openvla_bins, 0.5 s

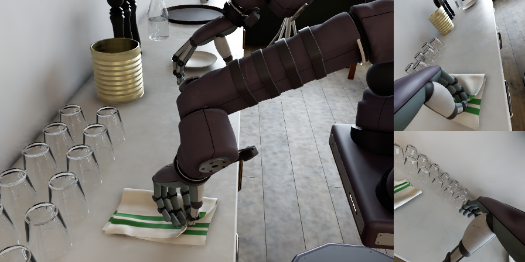R 28 -120 908, 0 86 52, -99 -5 10, 114, tips 15 -24 137, 21 109 141, 4 109 141, -13 110 136, -28 111 118. L -16 167 751, 4 88 47, 50 39 -77, 0, tips 15 -32 140, 22 -46 141, 4 -44 141, -13 -43 136, -28 -45 120. Camera 554, 0 -86 -52

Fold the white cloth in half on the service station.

128 128 128 128 128 128 255 128 128 128 128 128 128 128 128 128 128 128 128 128 128 128 127 130 125 128 128 128 0 128 132 129 128 123 130 128 124 129 128 124 129 128 123 129
